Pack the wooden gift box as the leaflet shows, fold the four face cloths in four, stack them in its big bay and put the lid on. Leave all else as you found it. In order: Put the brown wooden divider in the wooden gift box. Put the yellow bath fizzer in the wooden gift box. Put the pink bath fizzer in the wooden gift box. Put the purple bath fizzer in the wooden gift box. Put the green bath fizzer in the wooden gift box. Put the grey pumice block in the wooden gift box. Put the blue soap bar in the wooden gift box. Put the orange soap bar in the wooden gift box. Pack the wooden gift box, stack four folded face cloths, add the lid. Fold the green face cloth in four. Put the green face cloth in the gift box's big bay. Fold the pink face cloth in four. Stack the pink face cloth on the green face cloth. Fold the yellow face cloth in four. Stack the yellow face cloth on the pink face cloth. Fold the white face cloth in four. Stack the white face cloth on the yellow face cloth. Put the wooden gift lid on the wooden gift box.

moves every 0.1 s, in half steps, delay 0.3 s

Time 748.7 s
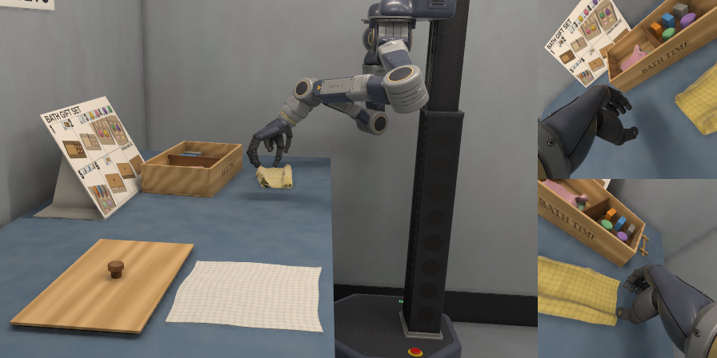C515 R511603729497600496403498524040t515519625i521575626m504574626r487575622l472577610e598583766 L501596644500600501600500492035t515478625i521428625m504428625r487427622l473425609e584536588

hold
hold
hold
hold
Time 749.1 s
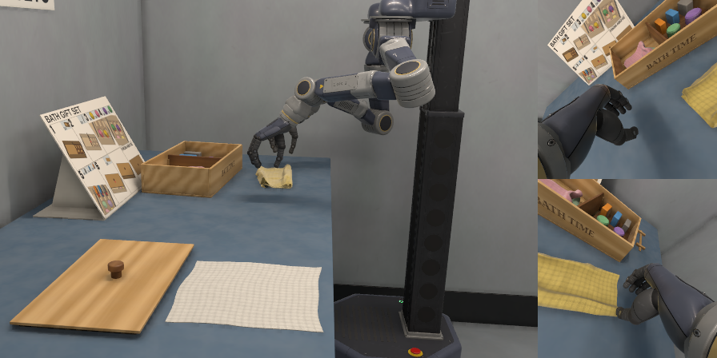C515 R515603730497600496404498528040t515519625i521575626m504574626r487575622l472577610e602583765 L502595640500600500600500492035t515478625i521428625m504428625r487427622l473425609e587532587

R504508501t501506499i500497499m500499499r500496500l500496500
R507514498500502500500t501511498i500495499m500497499
R511520497500504500500t500505499i500498500m500499500
R514524495500506500500t500507499i500497500m500498500
R516526496500506500500t500496501i500500501
R515526498
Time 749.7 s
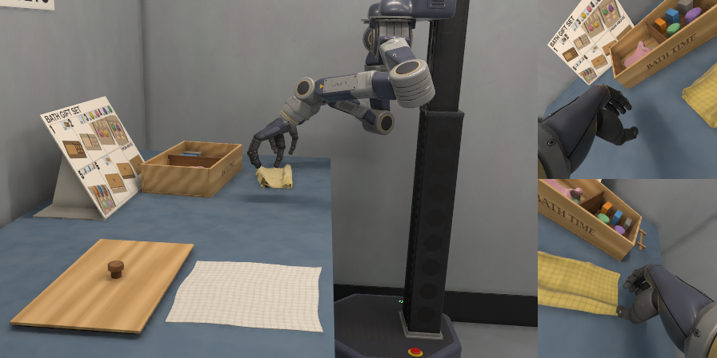C515 R516605729497600496404498529030t515526624i521571625m504572625r487572622l472574610e604583765 L502595640500600500600500492035t515478625i521428625m504428625r487427622l473425609e587532587

R511524499500502500500
R506520500
R504520499500502500500i500500499
R504520499
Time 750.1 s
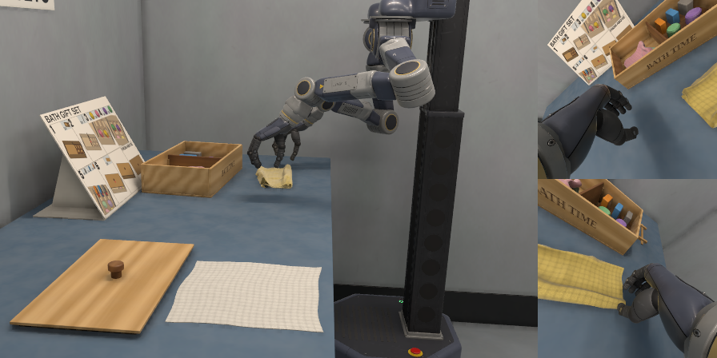C515 R518610728497600496405499532031t515525624i521571626m504571625r487571622l472573610e608582764 L502595640500600500600500492035t515478625i521428625m504428625r487427622l473425609e587532587

R504516501
R502516500
R502514500
R502510500
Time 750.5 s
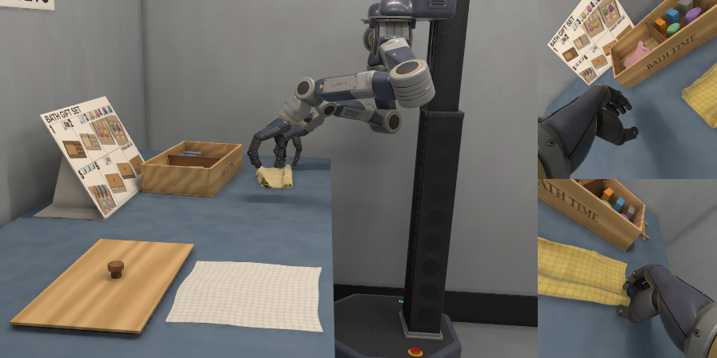C515 R519614728497600496406499533032t515523625i521571625m504571625r487571622l472573610e610582764 L502595640500600500600500492035t515478625i521428625m504428625r487427622l473425609e587532587

R502510500
R502510500
R502508500
R500506500
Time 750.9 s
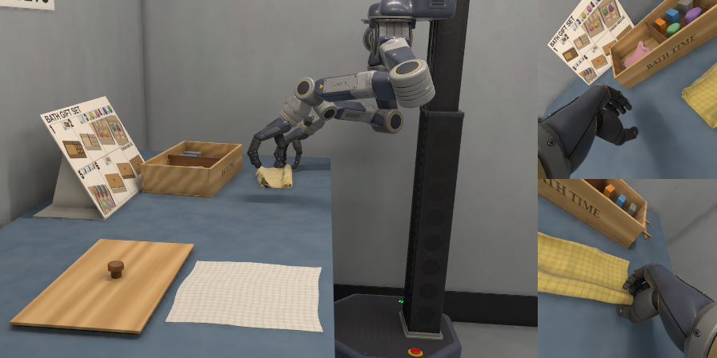C515 R519617728497600496406499533033t515523625i521571625m504571625r487571622l472573610e611582764 L502595640500600500600500492035t515478625i521428625m504428625r487427622l473425609e587532587

hold
Rm500500501
Ri500500501
hold
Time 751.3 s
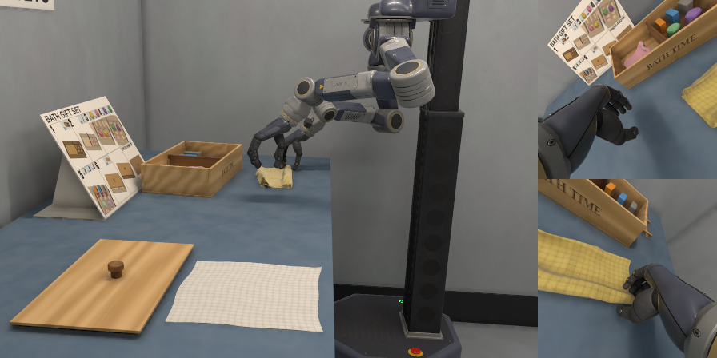C515 R519618728497600496406498534032t515523625i521571625m504571625r487571622l472573610e611582763 L502595640500600500600500492035t515478625i521428625m504428625r487427622l473425609e587532587

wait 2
Rt500505500i500495500m500496501r500495500l500496500
R502504500i500494500m500495500r500494500
R504504501t500505500i500493500m500495500r500494500l500495500
Rt500505500i500493500m500494500r500494500l501494500
Rt500505500i500493500m500494500r500494500l501494500
Ri500492500m500494500r500494500l500494500
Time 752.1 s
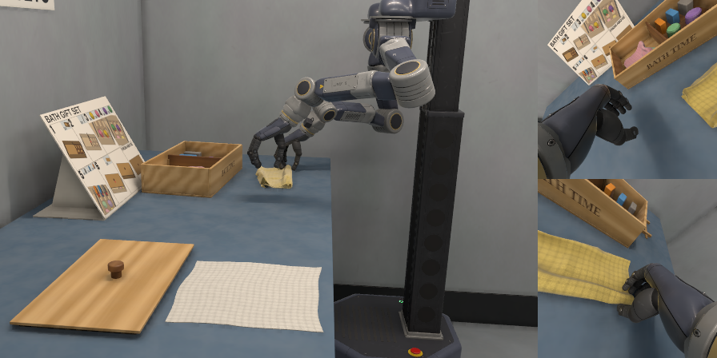C515 R519618728497600497406498534026t515527625i521567626m504569626r487567622l472570610e611582763 L502595640500600500600500492035t515478625i521428625m504428625r487427622l473425609e587532587

Rt500505499i500492499m500494499r500494500l500494500
Rt500505500i500492499m500494500r500494500l500494500
Rt500505500i500491499m500494500r500494499l500494500
Rt500505500m500495500r500494499l500494500
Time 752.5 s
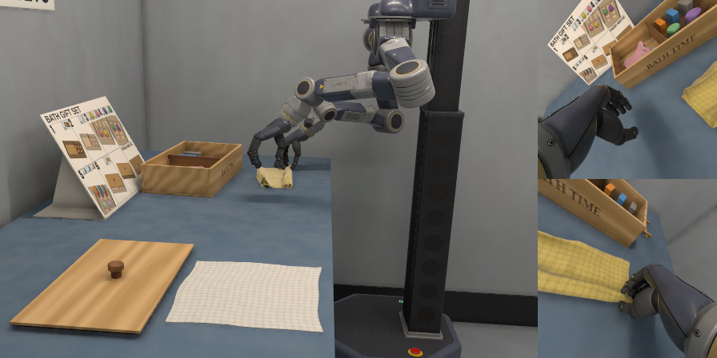C515 R519618728497600496406498533014t515532625i521560626m504563626r487560622l473563610e612582763 L502595640500600500600500492035t515478625i521428625m504428625r487427622l473425609e587532587

Rt500506500i500493499m500494500r500494500l500494500
Rt500506500m500499500r500495500l500494499
Rt500508499r500496500l500495499
Rt501511497i499494498m501495499
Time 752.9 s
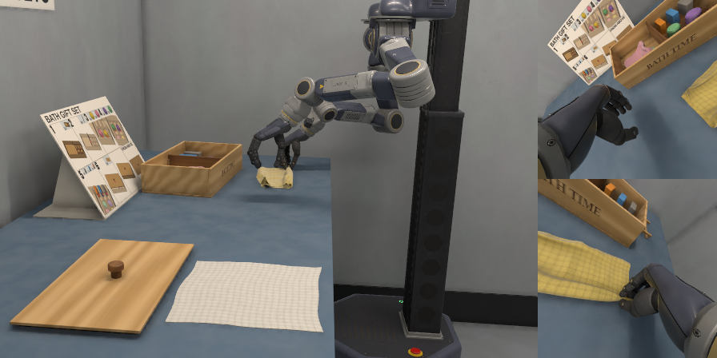C515 R519618728497600496406498533003t515536625i521551626m504557626r487553621l472556610e612582763 L502595640500600500600500492035t515478625i521428625m504428625r487427622l473425609e587532587

Rt503524491i498487495m501491497
Rt505536483i497481491m501488495
Rt505539480i496479490m501489495
hold
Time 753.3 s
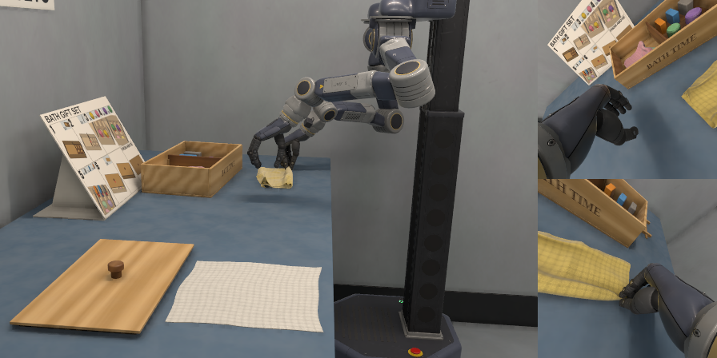C515 R519618728497600496406498533000t514537626i522550625m504555626r487547622l472549609e612582763 L502595640500600500600500492035t515478625i521428625m504428625r487427622l473425609e587532587

R504506499
hold
R504506499e508500494
Le497494497
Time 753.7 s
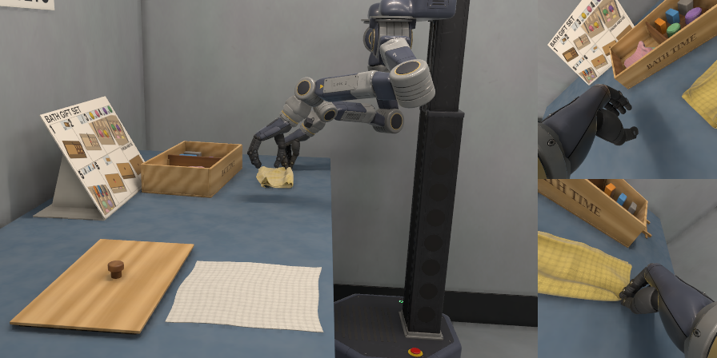C515 R520618728497600496406498533000t513541625i521549625m505553626r487547622l472549609e612582763 L502595640500600500600500492035t515478625i521428625m504428625r487427622l473425609e587532587

R504506499
hold
hold
hold
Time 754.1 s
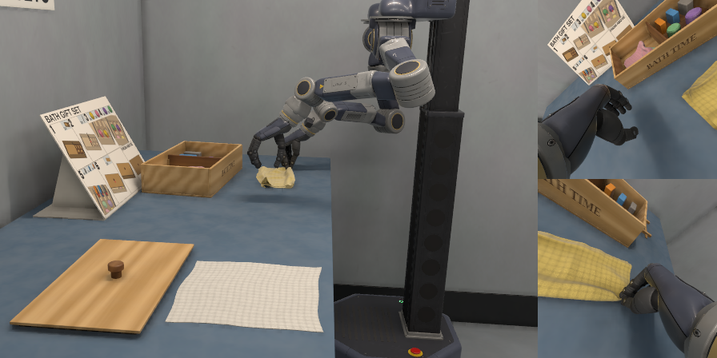C515 R520618728497600496406498533000t512541625i521549625m505554626r487547622l472549609e612582763 L502595640500600500600500492035t515478625i521428625m504428625r487427622l473425609e587532586

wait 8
R504504499
R504500499
R502496499
R500490500
R500488500
